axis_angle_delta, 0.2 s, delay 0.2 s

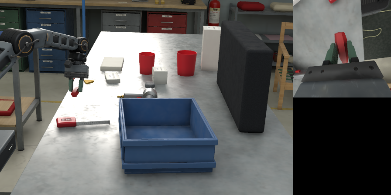R 381 424 93, -2 -39 -92, -100 4 0, 29. Camera 685 -1419 705, 0 94 -33, 100 1 3

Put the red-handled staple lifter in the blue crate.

position: 2.9 -4.0 7.1; rotation: 0.02 0.00 1.00 2.7; gripper: 0.0
